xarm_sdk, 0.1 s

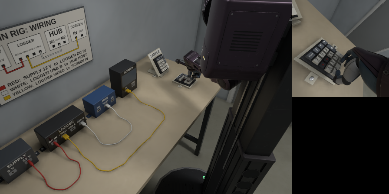R 81 -466 35, 7 11 -99, -53 -84 -13, 16, tips 14 20 91, 14 60 93, 5 37 62, -8 33 56, -18 33 50. Base. Camera 228 583 730, 9 -77 -63, -99 -12 0
arm.set_servo_cartesian([80.6, -465.6, 34.6, -172.7, -0.2, -32.1])
arm.set_gripper_position(169)
arm.move_thumb(14.0, 19.8, 90.7)
arm.move_index(13.8, 60.3, 93.5)
arm.move_middle(5.5, 36.7, 62.1)
arm.move_ring(-8.3, 33.4, 55.8)
arm.move_little(-17.8, 33.1, 49.6)
base.move(0.0, 0.0, 0.0)

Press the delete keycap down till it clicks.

arm.set_servo_cartesian([82.1, -466.4, 60.0, -172.2, -0.4, -32.1])
arm.set_gripper_position(172)
arm.move_thumb(14.1, 19.8, 90.8)
arm.move_index(13.5, 60.4, 94.4)
arm.move_middle(5.5, 36.7, 62.2)
arm.move_ring(-8.3, 33.4, 55.9)
arm.move_little(-17.5, 33.1, 49.6)
base.move(0.0, -0.1, 0.0)
